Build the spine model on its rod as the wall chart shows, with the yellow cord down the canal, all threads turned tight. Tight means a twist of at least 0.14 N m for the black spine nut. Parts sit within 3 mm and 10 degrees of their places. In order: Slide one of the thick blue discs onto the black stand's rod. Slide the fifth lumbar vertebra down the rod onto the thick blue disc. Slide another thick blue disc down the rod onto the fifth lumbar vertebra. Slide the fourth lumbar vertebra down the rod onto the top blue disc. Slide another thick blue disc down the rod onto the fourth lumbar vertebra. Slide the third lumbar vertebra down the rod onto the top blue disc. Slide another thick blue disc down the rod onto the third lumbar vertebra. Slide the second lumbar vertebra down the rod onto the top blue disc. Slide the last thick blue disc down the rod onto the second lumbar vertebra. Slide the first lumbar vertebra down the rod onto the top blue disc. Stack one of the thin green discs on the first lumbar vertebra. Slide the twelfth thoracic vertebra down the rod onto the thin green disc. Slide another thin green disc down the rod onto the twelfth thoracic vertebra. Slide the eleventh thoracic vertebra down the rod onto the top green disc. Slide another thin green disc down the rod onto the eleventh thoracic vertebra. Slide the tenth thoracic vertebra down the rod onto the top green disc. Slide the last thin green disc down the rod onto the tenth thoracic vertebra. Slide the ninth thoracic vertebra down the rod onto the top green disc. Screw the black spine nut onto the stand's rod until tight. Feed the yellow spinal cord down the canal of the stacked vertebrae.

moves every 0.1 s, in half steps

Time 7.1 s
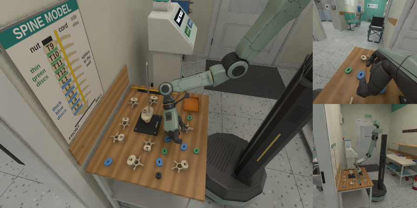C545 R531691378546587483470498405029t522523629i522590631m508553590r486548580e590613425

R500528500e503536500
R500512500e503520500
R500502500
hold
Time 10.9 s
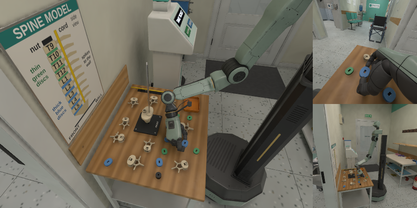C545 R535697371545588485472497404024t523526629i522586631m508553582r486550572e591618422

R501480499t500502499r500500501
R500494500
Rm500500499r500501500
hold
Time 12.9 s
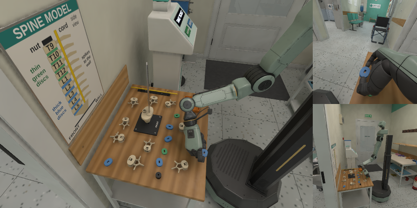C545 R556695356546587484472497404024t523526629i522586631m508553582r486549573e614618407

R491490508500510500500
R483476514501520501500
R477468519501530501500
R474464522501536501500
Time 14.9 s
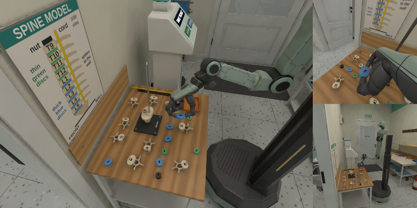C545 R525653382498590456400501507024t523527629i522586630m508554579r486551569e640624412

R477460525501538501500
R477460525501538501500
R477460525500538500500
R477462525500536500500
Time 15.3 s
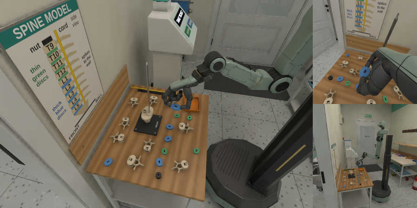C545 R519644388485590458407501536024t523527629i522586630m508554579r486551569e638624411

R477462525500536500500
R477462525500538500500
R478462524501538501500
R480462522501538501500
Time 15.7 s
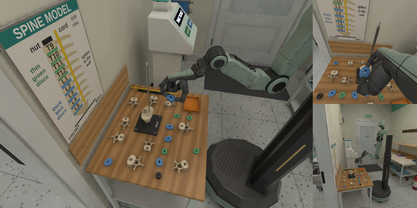C545 R514635393473589464421500561024t523527629i522586630m508554579r486551569e633624410

R480464522500538500500
R480462522500536500500
R480464522503536500500
R478464521501538501500
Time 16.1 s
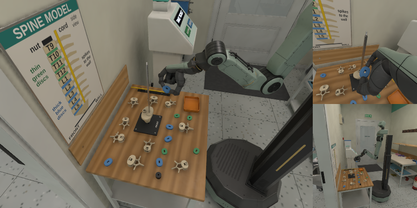C545 R509627399463589474442500582024t523527629i522586630m508554579r486551569e625622407

R481464521501538501500
R481464521500536500500
R481464521500536500500
R480466519501538501500
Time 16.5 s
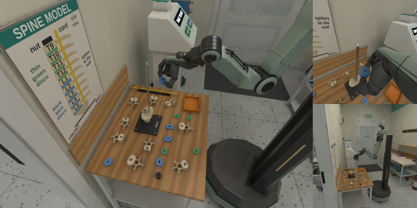C545 R504618404456588485468500595024t523527629i522586630m508554579r486551569e614618403

R481466518501538501500
R483464519501536501500
R484464518501536501500
R486468517501532501500
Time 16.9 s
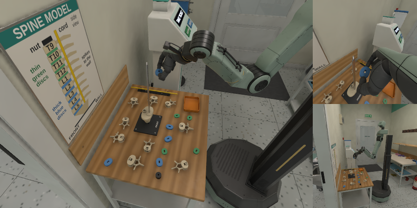C545 R501611409452588499496499600024t523527629i522586630m508554579r486551569e602613399

R487476512501526501500
R491482508501518501500
R496490504501508499500i500497499
Rt500501500i500498500r500499501
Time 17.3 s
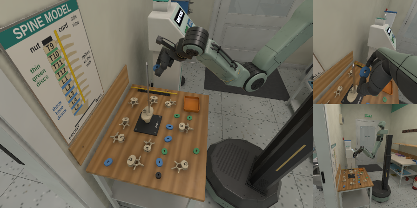C545 R499607411452588505507498600024t523527629i522586630m508554579r486551569e596609397

R501500501500500500500m500499502r500499502
Rt500501499r500499503
R500498500m500499503
R492482500501496504500
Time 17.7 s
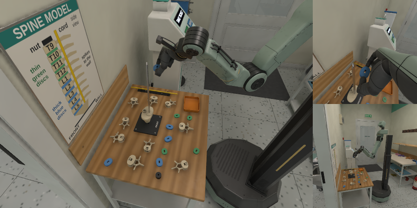C545 R499607411451587505507498600024t523527628i522586631m508553581r486550572e596609397

R483462500503494509500
R470450501
R459450503500502500500
R457470505499504496500
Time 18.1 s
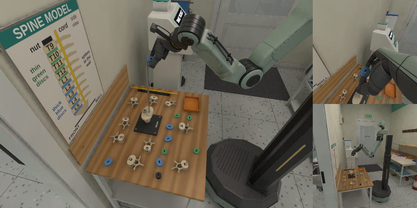C545 R491597411449586505506498600024t523527628i522586631m508553582r486550572e589604396

R463490505499504493500
R482498504
R496498501
hold
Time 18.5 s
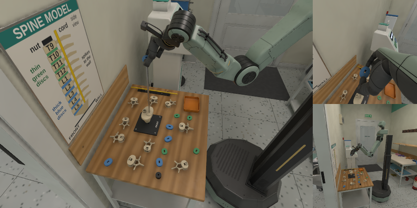C545 R488596412452588506507498600024t523527628i522586631m508553582r486550572e584600395

hold
R501510499
R500518497500502500500
R500516497
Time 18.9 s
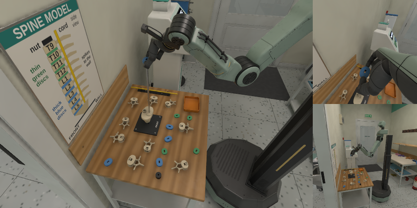C545 R488599412452587506508498600024t523527628i522586631m508553582r486550572e585600395

R501510499
R503506500
hold
hold
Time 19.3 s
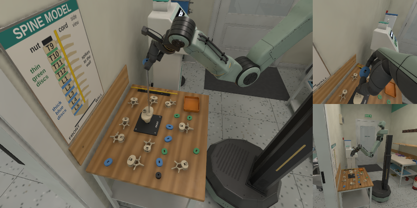C545 R488600412452587506508498600024t523527628i522586631m508553582r486550572e586601395

R500512500
R500522500
R500526500
R500530500
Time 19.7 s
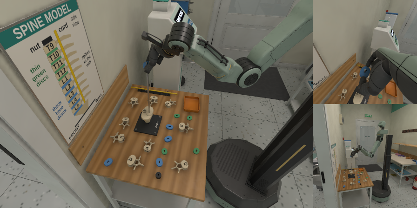C545 R488605412452587506508498600024t523527628i522586631m508553582r486550572e587602396

R500550500
R500568500
R500578500
R500582500
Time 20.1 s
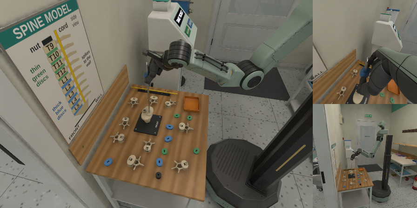C545 R488620412452587506508498600024t523527628i522586631m508553582r486550572e592606397

R500586500
R500586500500500500500
R501586499i501496499
R501586499t500502500m500500499
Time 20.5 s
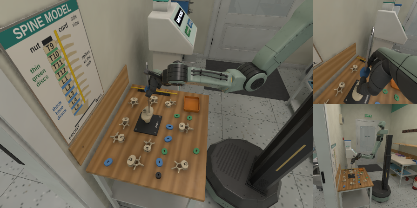C545 R488640412452588506508497600024t523527628i522586631m508553582r486550572e597610398

R500586500r500500499
R500584500i501495498m500501498r500500498
R501586499m500501497
R501586499r500501498
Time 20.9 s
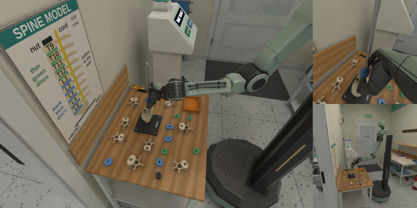C545 R488660412452588506509497600024t523527629i523586630m508554579r486550570e599611399

R500586500i500496499
R500580500
R501566499
R501550499i500497499
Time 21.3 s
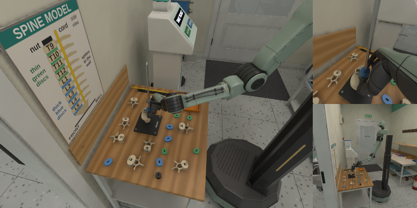C545 R488676412452588506508497600024t523527629i522586631m508554578r486551569e598610399

R499528499t500501500i500499500
R499510499t500499500i501500500
Ri500501500
Rt500498500
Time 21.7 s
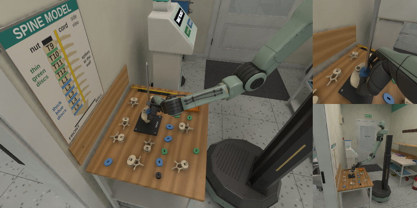C545 R488679412452588506508498600026t523526629i522588631m508554578r486551569e597609398

Ri500501500
Rt500498500i500501500
Ri500501499
hold
R504498502
R521490499
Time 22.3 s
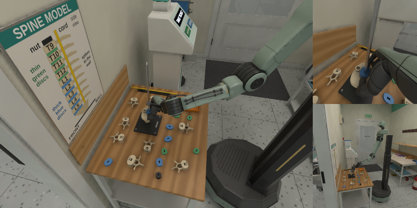C545 R488679412452588506508498600029t523524629i522589630m508554578r486551569e597609398

R540482495500498500500t499498502i499502502m500499503r500499503
R551474487501492499500t497495507i498505507m500499506r500498506
R557468479500488497500t497495508i498506509m500500507r500499506
R545468468500478494500t497497506m500500507r500499506
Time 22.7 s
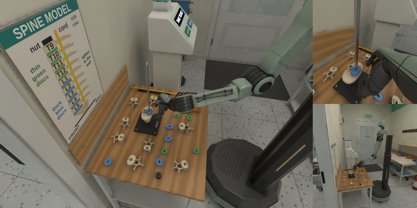C545 R499673409453588504503498600035t520519635i520594636m508553584r486549575e610616400

R525472459502468490500t498499503m500500505r500499504
R509476455500464489500t499499501r500499503
R501476455502464490500t499499501m500500502
R497478459502464490500t501499500r500500501
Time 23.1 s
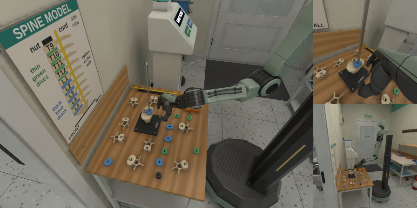C545 R502667399460592493477497597037t519518638i520595639m508552589r486548579e618619401

R495480460502464490500
R489480463503464492500
R487480466504464493500
R484480469504464493500
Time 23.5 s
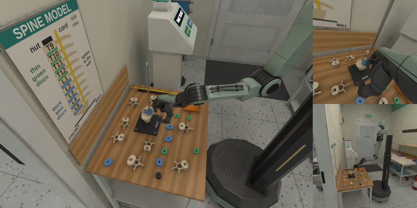C545 R501663390470594486451497587038t520517638i520595639m508553589r486548579e618619401

R479480473503464492500
R478478477503464492500
R476480478504464493500
R475480480506462494500
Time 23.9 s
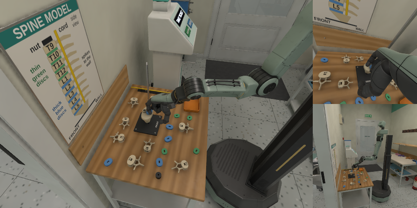C545 R496658384480597483428498569038t520517638i520595639m508553589r486548579e613618401

R475482480506464494500
R475480480507464496500
R474480481507464496500
R475480483506464497500
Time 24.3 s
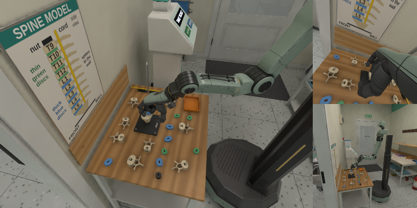C545 R491654379489598484411498546038t520517638i520595639m508553589r486548579e607615401

R475480483506464497500
R475480483507464496500
R475480483507464499500
R475480483507464499500
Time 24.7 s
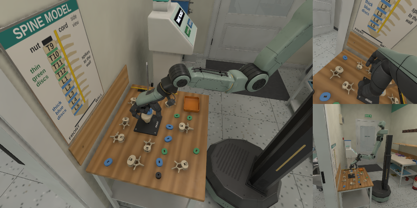C545 R485650375496599488402498519038t520517638i520595639m508553589r486548579e600612401

R475480483507464499500
R475480483507464502500
R476480484507464502500
R478480483507464502500
